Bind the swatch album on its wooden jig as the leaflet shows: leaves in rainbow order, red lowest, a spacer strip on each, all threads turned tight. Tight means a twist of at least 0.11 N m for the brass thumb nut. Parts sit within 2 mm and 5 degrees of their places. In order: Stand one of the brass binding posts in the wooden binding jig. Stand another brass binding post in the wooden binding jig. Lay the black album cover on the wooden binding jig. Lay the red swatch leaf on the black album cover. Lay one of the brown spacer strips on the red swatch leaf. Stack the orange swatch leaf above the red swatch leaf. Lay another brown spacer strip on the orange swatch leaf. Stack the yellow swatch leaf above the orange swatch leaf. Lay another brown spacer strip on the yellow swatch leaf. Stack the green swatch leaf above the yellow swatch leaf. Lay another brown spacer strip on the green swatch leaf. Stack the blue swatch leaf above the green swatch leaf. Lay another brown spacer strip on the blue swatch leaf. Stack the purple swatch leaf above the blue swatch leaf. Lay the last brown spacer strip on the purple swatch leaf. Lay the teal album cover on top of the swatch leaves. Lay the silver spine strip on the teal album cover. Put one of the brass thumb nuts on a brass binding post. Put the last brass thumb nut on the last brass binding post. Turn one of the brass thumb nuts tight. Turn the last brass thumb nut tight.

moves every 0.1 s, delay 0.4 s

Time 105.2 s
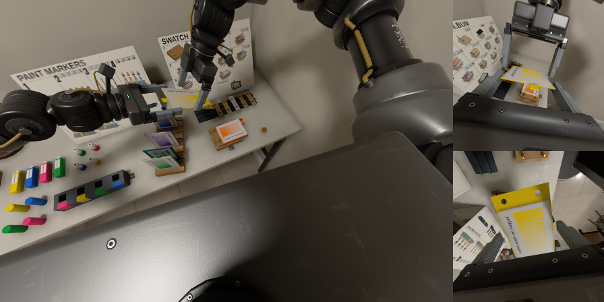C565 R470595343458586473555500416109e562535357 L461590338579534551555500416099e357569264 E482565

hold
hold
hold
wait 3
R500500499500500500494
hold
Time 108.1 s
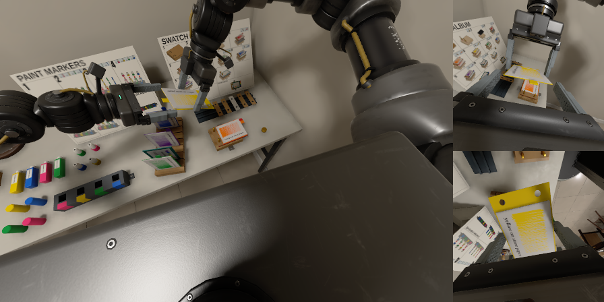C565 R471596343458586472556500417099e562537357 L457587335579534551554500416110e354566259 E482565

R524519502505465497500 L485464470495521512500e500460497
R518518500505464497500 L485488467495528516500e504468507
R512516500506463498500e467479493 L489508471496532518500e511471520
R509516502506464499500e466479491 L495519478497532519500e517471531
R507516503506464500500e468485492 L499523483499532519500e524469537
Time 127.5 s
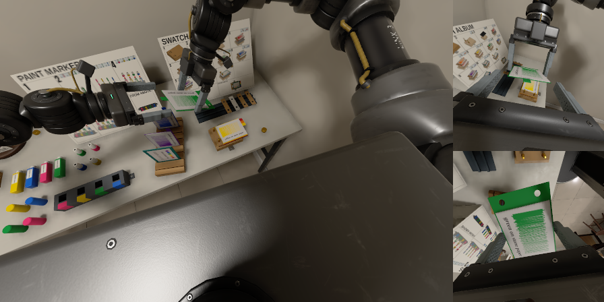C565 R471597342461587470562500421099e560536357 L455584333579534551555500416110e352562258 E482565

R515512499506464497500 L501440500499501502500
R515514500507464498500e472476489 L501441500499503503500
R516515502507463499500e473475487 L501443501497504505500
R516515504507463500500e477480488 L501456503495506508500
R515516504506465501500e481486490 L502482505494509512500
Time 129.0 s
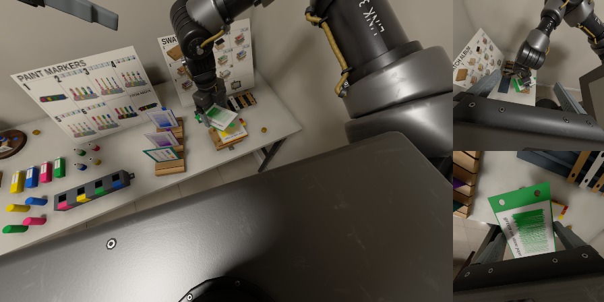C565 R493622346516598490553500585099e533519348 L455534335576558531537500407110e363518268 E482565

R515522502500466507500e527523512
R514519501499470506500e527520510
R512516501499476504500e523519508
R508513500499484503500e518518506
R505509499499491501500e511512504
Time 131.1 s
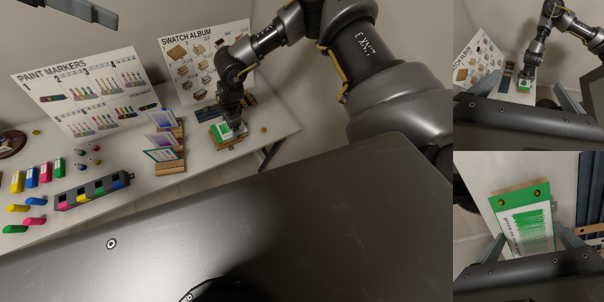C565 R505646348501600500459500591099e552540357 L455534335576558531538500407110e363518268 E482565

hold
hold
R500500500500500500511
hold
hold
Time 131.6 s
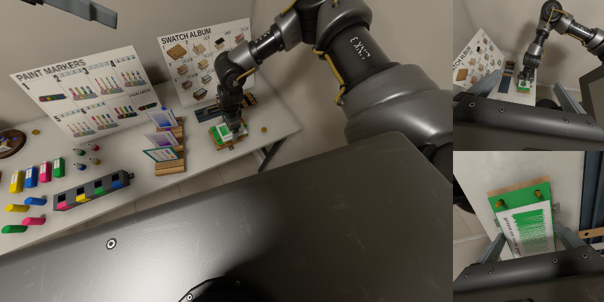C565 R505649348501600500459500591099e552543357 L455533335576558531538500407110e363517268 E482565

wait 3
R501489500
R500479501500502500500
R495476509500510500500
R491478519500520499460
R490482529500529499460
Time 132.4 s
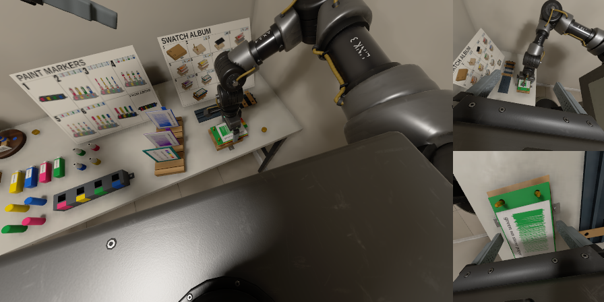C565 R505649348501600500459500591110e552543357 L455533335576558531538500407110e363517268 E482565

R492487536500534499460
R495492538500537499460
R498496538500537499460
R499500537501537500473
R499504537501537500500
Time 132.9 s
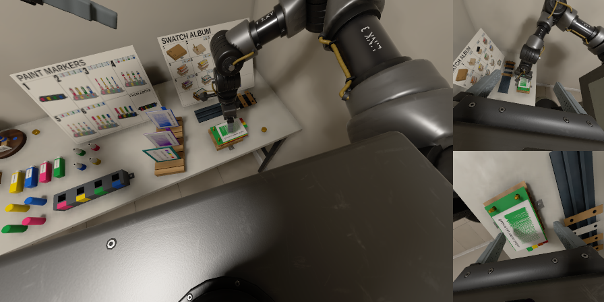C565 R502639356502600500484500599091e552536357 L455533335576558531538500407110e363517268 E482565

R500510536501537500500
R500514534501536501500
R501517529502533501500
R501519524502529501500
R501519516502521501500
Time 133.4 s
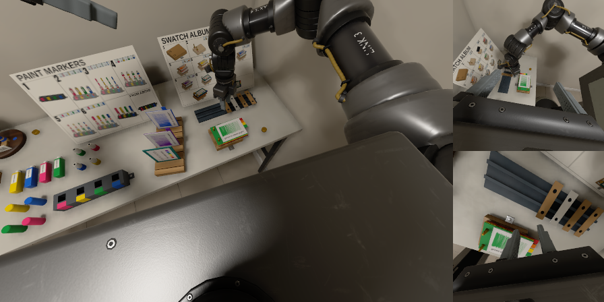C565 R500637376503600498551500586035e549541357 L455533335576558531538500407110e363517268 E482565

R500516509502513500500
R500509504
R500503501501501500500
hold
R500500500
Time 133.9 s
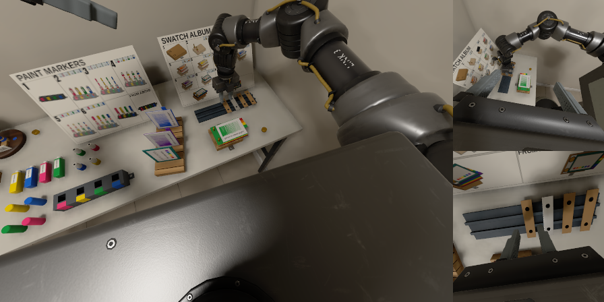C565 R500646390500600499589500546035e544552356 L455533335576558531538500407110e363517268 E482565

R500502500
R500509500
R499517500
R499518500
R500514499
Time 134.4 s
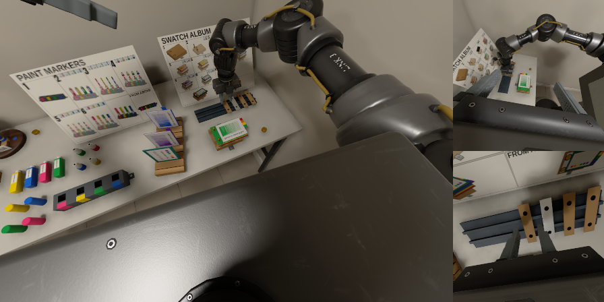C565 R500648391500600500591500541035e544554356 L455533335576558531538500407110e363517268 E482565

R501507500
hold
hold
R500500500500500500494
hold
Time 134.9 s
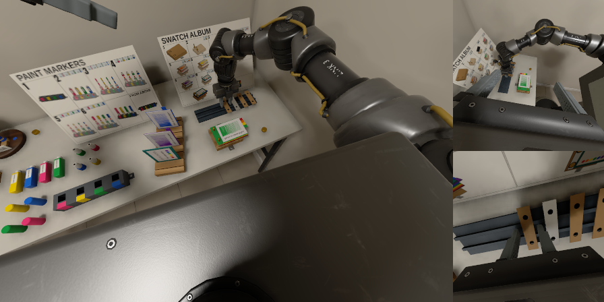C565 R500655391500600500591500541035e542559355 L455533335576558531538500407110e363517268 E482565

R500500499500500500494
R500500499500500500494
R500500500500500500494
R500500500500500500494
hold
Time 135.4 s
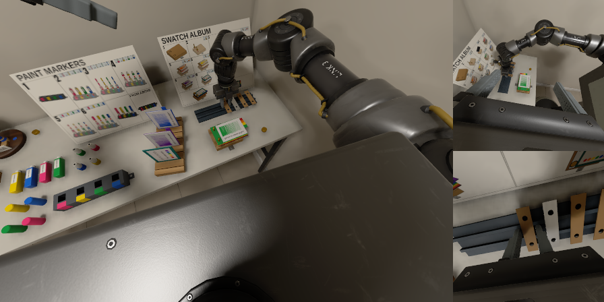C565 R500656391500600500591500541029e542559355 L455533335576558531538500407110e363517268 E482565

R500500500500500500494
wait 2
R500490500 L500509500499504503500
R500480499 L499520500498509507500
R497469495e506475503 L498532501497515511500
R493463488499500500500 L497541501497520515500
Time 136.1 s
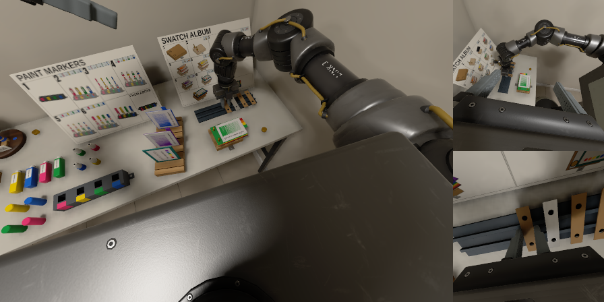C565 R500656391500600500591500541023e542559355 L455533335576558531538500407110e363517268 E482565

R488465473 L495547501498524517500
R485472458 L493551502499526519500e535479527
R486481447e506478500 L491552503501528520500
R489491443e504484500 L490551505504528521500
R492501441e501497500 L488550507506529520500
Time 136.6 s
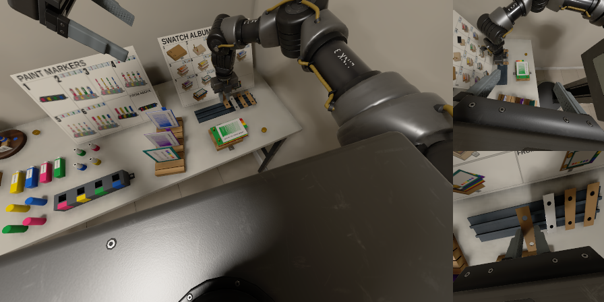C565 R498643387500600500591500541023e544551356 L453549335569572510513501401110e368515274 E482565

R493508443499499500500e497507500 L486548509507529518500
R494511449e492511499 L485546511509529517500
R494511456e490511499 L484545512510530516500
R496509469e490508498 L484543514512530514500
R498507481500500500500 L484542516514530512500
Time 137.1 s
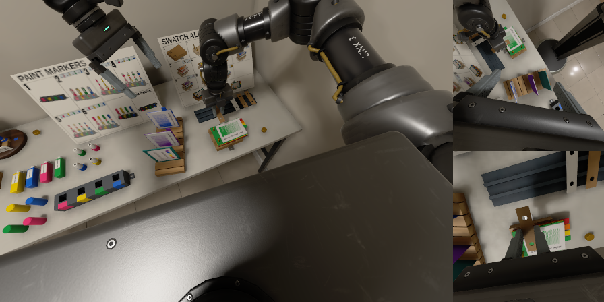C565 R492637359500600500591500541023e547543357 L448576338538591485462501408110e389506289 E482565

R499505491 L485540516514530511500
R499502496 L485537517514530509500
L488532517514527506500
L491527514512523504500e488516504
L493521510509517502500e487516503
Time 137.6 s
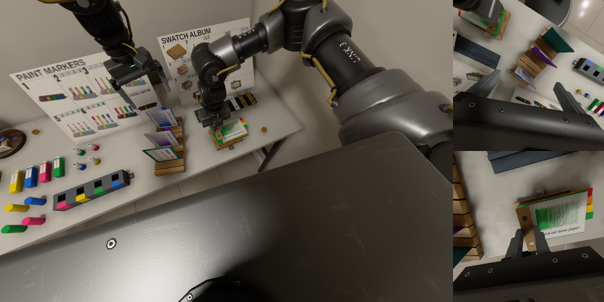C565 R490641342500600500591500542023e543546356 L440596344508599491422501437110e404505298 E482565

L496516506506511501500
L499509503
L501502501502501500500
L500499500501500500500
L500499500
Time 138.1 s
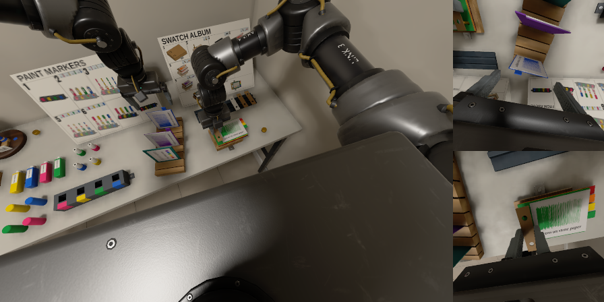C565 R490642341500600500591500542023e543547356 L433614352497599511402500480110e403513301 E482565

L500501500
R499502500 L500508500
R500504500 L500516500
R500505500 L500521500
R500505500 L500522500
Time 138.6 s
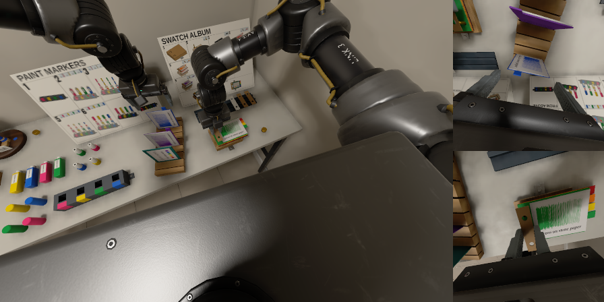C565 R490642341500600500591500542023e543547356 L433615352497599514402500482110e401514301 E482565

R500505500 L500517500
R500506500 L500512499e497512503
R500508500
R500509500 L500502500500500500494
R500508500
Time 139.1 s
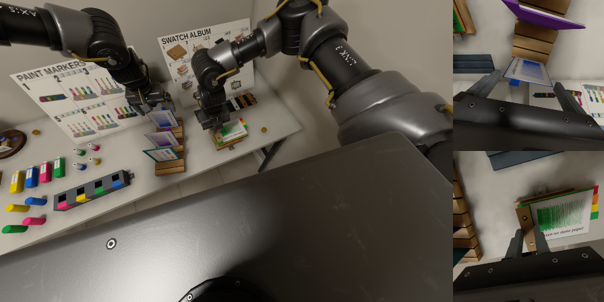C565 R490644341500600500591500542023e543549356 L433624352497599513402500482110e401520304 E482565

R500506500
L501500499500500500494
R500501499
L500499499500500500494
L500499500
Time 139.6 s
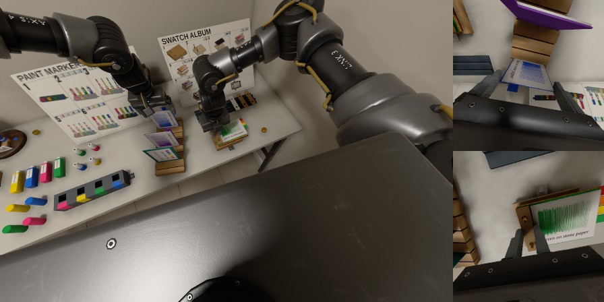C565 R490648342500600500591500542023e542552356 L433627352497599514402500482104e401523304 E482565

L500499500500500500494
hold
hold
hold
hold
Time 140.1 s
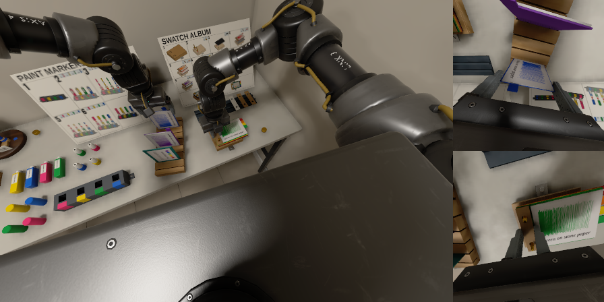C565 R490649341500600500591500542023e542552355 L433627352497599513402500482099e401523304 E482565

hold
hold
R500500500500500500511
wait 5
L500493500
L500483500
R501494500 L501471500500500500500
R501484500 L501462500
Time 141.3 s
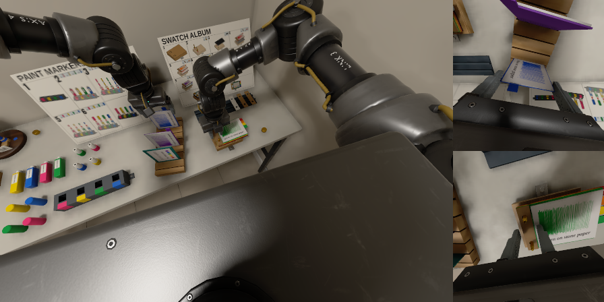C565 R490649341500600500591500542034e542552356 L433627352497599514402500482099e401523304 E482565

R500476502498505500500 L500456499
R498471507494512498500e500474499 L500452499
R496470512490520497540e499472498 L500451499
R494468517486527497540 L500451500
R493467519483531498540 L503456500499497500500
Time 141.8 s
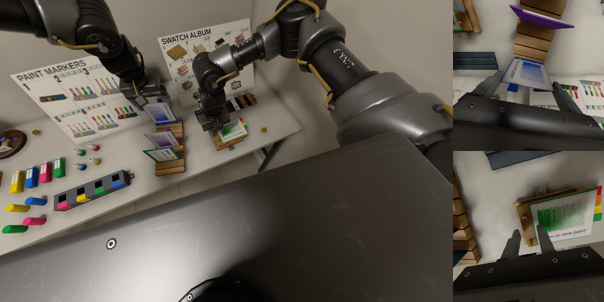C565 R490645342500600500591500541034e543550356 L433613352497599514402500482099e400516302 E482565

R492466521482532500540e507486500 L508465501497493499500e515479495
R492468522483532502540e511489501 L516483503493485498500
R491468523484532504535e515497502 L524502506489475496500
R490471522484532506500e520505503 L530515508487469494500
R490472524484532508500 L530518509487468493500
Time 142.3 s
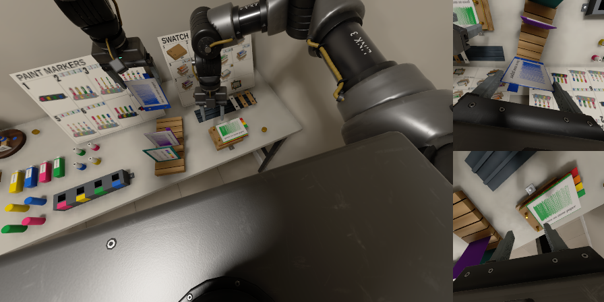C565 R487627349499597477600501498068e545539356 L434588352498599513402500479099e402501294 E482565

R490473523486530509500 L527516507488469491500
R490473520489527509500 L525514503489468489500
R491478515492521508500 L522512501491468488500
R493484510495515506500 L519511500492468487500
R496492506497509504500 L516511499494468486500
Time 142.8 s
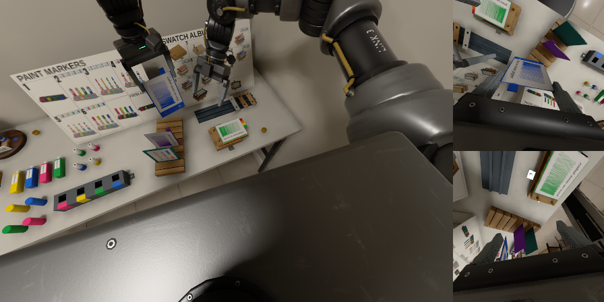C565 R482612361469585457581500442110e553539356 L447592355507600493424500435099e416507303 E482565

R498497503 L514511498495467485500
L512510497497467485500
L510508497499467485500
L509506498502467485500
L508504499503467486500e459538478
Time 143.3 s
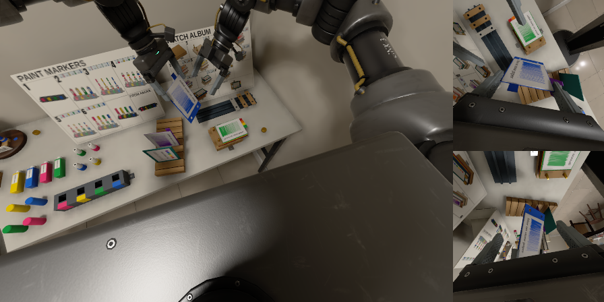C565 R478603368448576460561500420110e565544358 L458598356535593491474500404099e408523307 E482565

L507502501504469487500e468531479
R500500500 L506501504505473488500e477527484
L505502505504479491500e486523488
L503502505503485494500e493514494
L502504502502491496500
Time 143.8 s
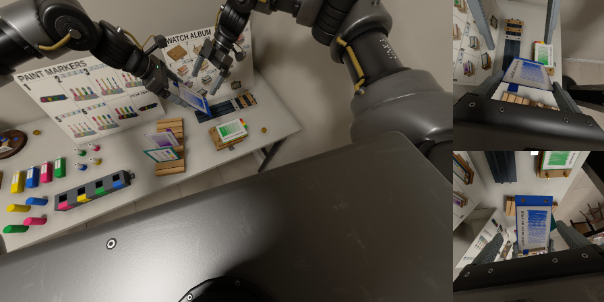C565 R478604368448576460561500421110e566545358 L464603356556581521534500406099e384545298 E482565

hold
hold
L500500500
hold
R498503498
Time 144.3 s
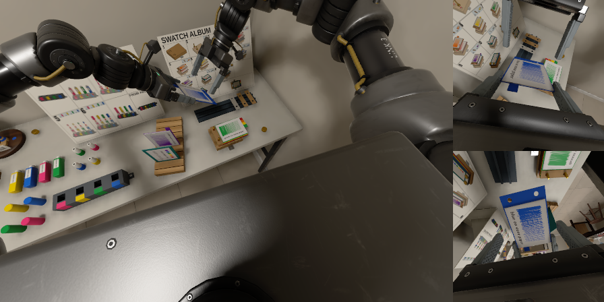C565 R478602368448576460561500421110e565544358 L465602358556572542561500420099e376554293 E482565

R493509494
R490513491
R488514491
R489513492
R492512493
R495508496
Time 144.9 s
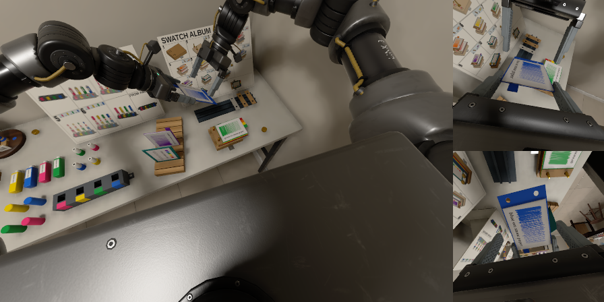C565 R476605367448576460561500421110e565545358 L465602358556572542560500420099e376554293 E482565

hold
hold
R500499500500500500494
hold
R500500499500500500494
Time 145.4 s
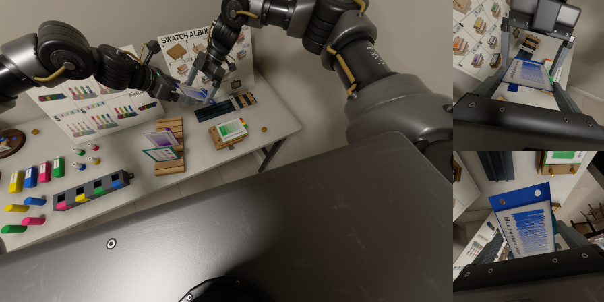C565 R472610363448576460561500421110e562550358 L465602358556572542560500420099e376554293 E482565

R501500500500500500494
R501500500500500500494
hold
R500500500500500500494
R500500500500500500494
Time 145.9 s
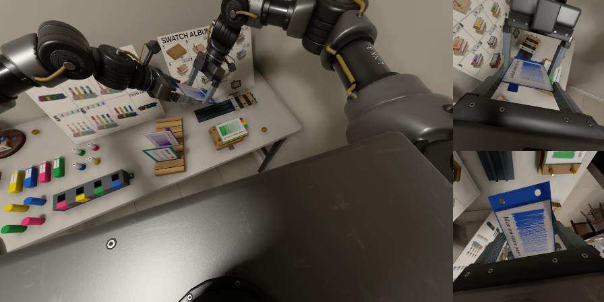C565 R472610363448576460561500421099e562550358 L465602358556572542560500420099e376554293 E482565

hold
hold
L500499500500500500511
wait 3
L500500499
hold
hold
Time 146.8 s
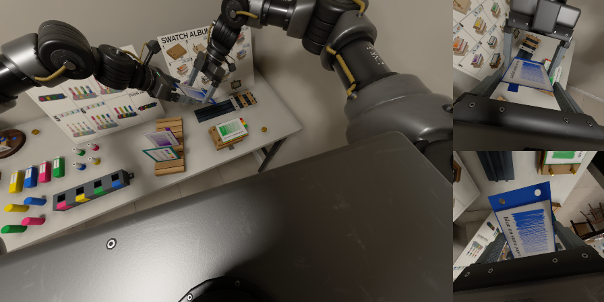C565 R472611363448576460561500421099e562551358 L465602358556571542560500420109e377554293 E482565

hold
L497496498
L492489494
R501501498501497499500 L488478490
R504503496502492498500 L487467489
R507506494503485497500 L488455490500501501500
R511509492504478496500e471479498 L491445491500504501500e495459491
R514510491505472496500 L490446486499511503500e495458490
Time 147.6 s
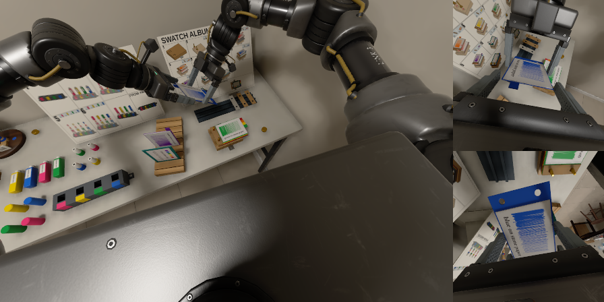C565 R472611363448576460561500421099e562551358 L464600357556571542560500420110e375553291 E482565

R516511491507467495500 L484456477497520506500
R516511491508466496500 L483478472496527508500
R516510493509465497500 L485501473496531510500
R517511494509465498500 L489520478497534511500
R517511495509465498500 L494529483498535512500
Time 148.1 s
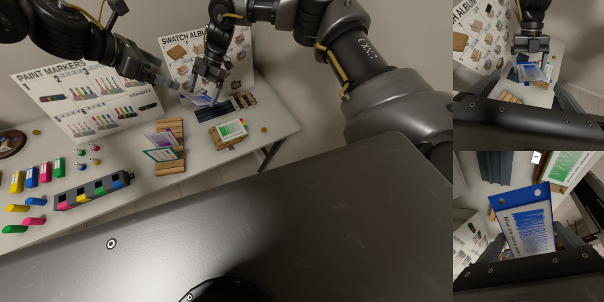C565 R477615360466581451583501444099e550544357 L458578351557573538554501416110e371537286 E482565

R517512496509465500500 L497533487499535513500e528483520
R516512496509465501500 L496533488501534513500e532477519
R515512495508465502500 L493532488503534512500e529480515
R514512495508465504500e500492498 L489533486505534511500e525487513
R513512496507465505500e507494501 L484534485506535510500
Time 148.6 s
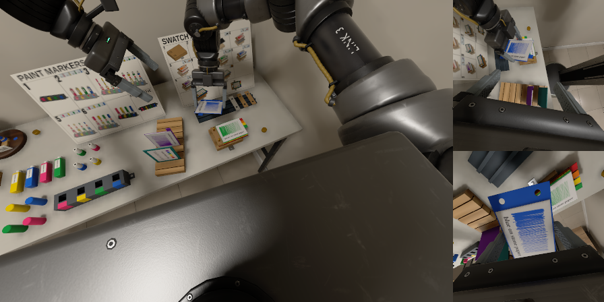C565 R486621357502589455600500505099e532533351 L451579338554584501501501400110e375527288 E482565

R513512497506465505500e511499504 L481533485507534509500
R512513496506465506500e511500504 L481531486508534508500
R511514495505465507500e516499505 L482530487508535507500
R511513495504466508500e520504507 L486526491508533506500
R511513495502465508500e521505507 L491521496508529504500
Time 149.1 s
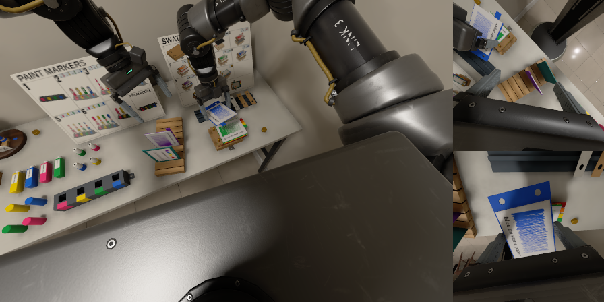C565 R493628355520595477576500565099e530528349 L446597331528594480441501419110e389519296 E482565

R511512495501465508500 L496516501506522502500
R510511494501466508500 L500512504504515501500
R509510493500468508500e526508507 L502508504503509501500
R509509493499471507500e526512507 L502504502
R508508494498477505500e520510505 L501501500
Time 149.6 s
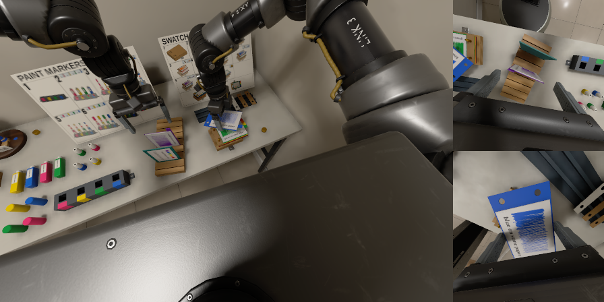C565 R499635352515599497521500598099e538529352 L438611326505599484405500467110e392519298 E482565

R505507495498484503500
R502505497499491502500
hold
R501501500500499500500
R501500500
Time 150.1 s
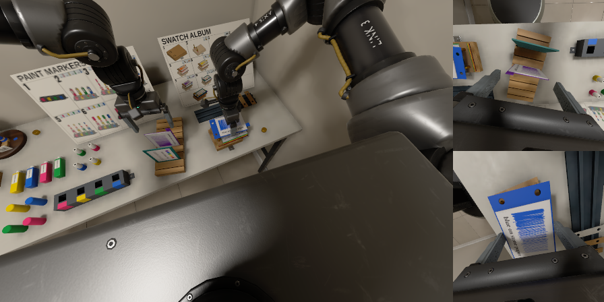C565 R504641349502600501466500594099e550532355 L438615327502599488402500482110e393520300 E482565

hold
hold
R499502500 L500508500
R499504499 L499516499500501500500
R500505499 L500521499
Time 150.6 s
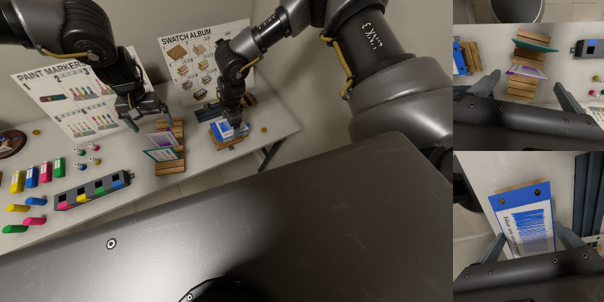C565 R505642348501600500458500591099e552534356 L438615327502599488402500482110e394520300 E482565

R500505500e503510502 L500521500
R500505500e504511502 L500518500
R500506500e504512502 L500512500
R500508500 L500506499
R500508500 L500502500500500500494
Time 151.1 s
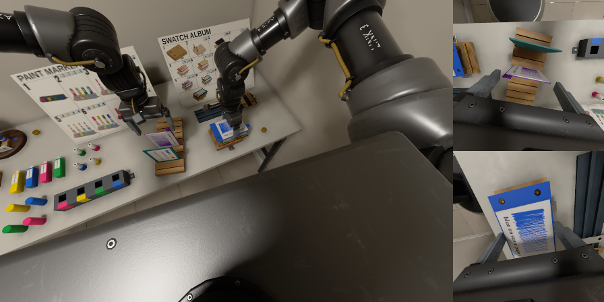C565 R505643348501600500458500591099e551535356 L438621327502599488401500483110e394524301 E482565

R500508499 L500500500
R500506500
R500504500 L500499500500500500494
L500499500500500500494
L500500500500500500494
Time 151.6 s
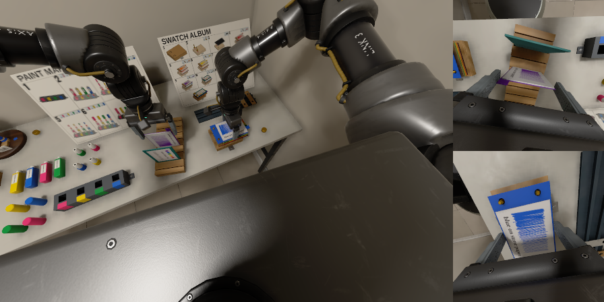C565 R505647348501600500458500591099e552540357 L438627327502599488401500483110e394528302 E482565

hold
L500500500500500500494
L500500499500500500494
hold
hold
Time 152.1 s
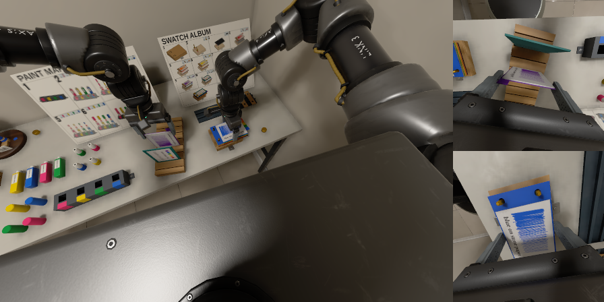C565 R505649348501600500458500591099e552542357 L438627327502599487401500483099e394528302 E482565

L500500500
R500499500500500500511 L500497500
L500488500
L500477500
L500466499
R500498499 L500457499
R500489499 L501452500
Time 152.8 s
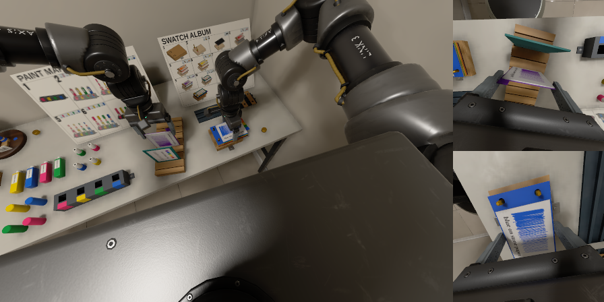C565 R505649348501600500458500591099e552542357 L438626327502599487401500483099e394528302 E482565

R500480503500502500500 L500451500e502465485
R500477514500512500500 L500450499e505463484
R502480526500523499494 L499451500500499500500e508460481
R506485538500531499500 L496459501500496500500e506466482
R510490544500535499500 L492470502500493500500e501479486
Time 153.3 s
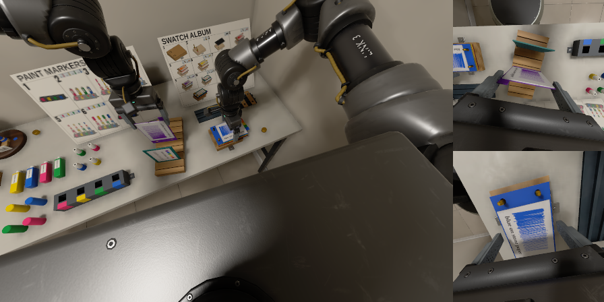C565 R505647348501600500458500591110e552541357 L438608327502599488401500483099e393516297 E482565

R514493546500536499494 L488485504499491500500
R516496547501537499500 L487497505499490500500
R517501545501537499494 L491502503
R517505544500537500500
R519510543501537500494 L500500500
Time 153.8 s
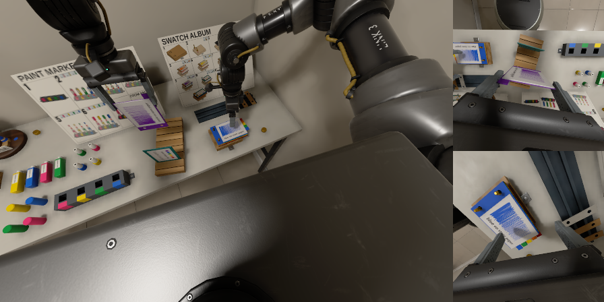C565 R507638363502600500500500600104e557536357 L436585328503599488403500478099e395499289 E482565

R518514540501536501500
R515518534502533501494
R512520528502527500500
R508519518502519500494
R504515510502512500500
